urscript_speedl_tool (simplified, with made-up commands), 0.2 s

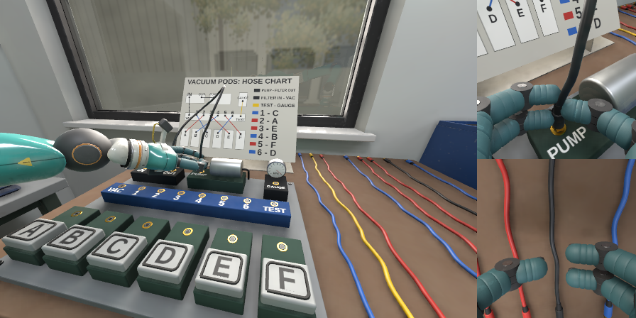R 496 198 124, 0 100 -2, 98 -1 -21, 14, tips 0 -16 129, 12 15 130, -12 15 130. L -99 176 403, 66 36 65, 69 5 -73, 1, tips 0 12 129, 12 -5 132, -12 -9 131. Base. Head 0 23. Camera 252, 0 39 92, 100 0 0

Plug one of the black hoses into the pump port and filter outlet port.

right: speedl(in_tool([0.000, 0.000, 0.000, 0.00, 0.00, 0.00]), a=5)
right: rq_move(226)
right: set_thumb([0.000, 0.000, 0.000])
right: set_index([0.000, 0.000, 0.000])
right: set_middle([0.000, 0.000, 0.000])
left: speedl(in_tool([-0.015, 0.001, 0.007, 0.00, 0.00, 0.00]), a=5)
left: rq_move(255)
left: set_thumb([0.000, 0.000, 0.000])
left: set_index([0.000, 0.000, 0.000])
left: set_middle([0.000, 0.000, 0.000])
set_base([0.000, 0.000, 0.00])
set_head([0.00, 0.00])
